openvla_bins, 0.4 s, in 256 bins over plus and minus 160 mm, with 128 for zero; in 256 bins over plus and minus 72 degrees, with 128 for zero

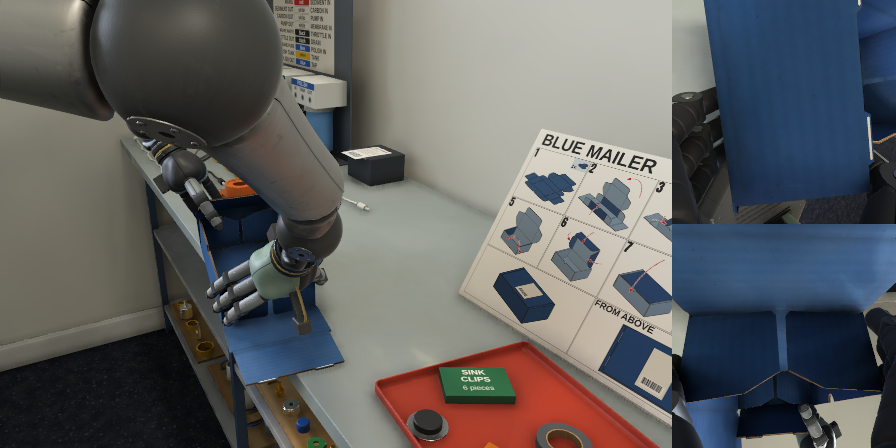R -102 105 834, -31 43 85, -89 20 -42, 126, tips 0 -87 138, 23 69 147, 0 79 144, -23 82 142. L -214 -1 995, 56 83 -2, 11 -9 -99, 70, tips 0 40 145, 23 -50 146, 0 -47 147, -23 -45 146. Base. Camera 1265, 0 -92 -39

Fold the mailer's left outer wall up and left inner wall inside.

128 128 128 128 128 128 255 128 130 128 128 127 128 128 127 128 128 125 129 129 128 129 127 127 128 115 128 129 128 128 127 128 128 128 128 128 127 128 128 128 128
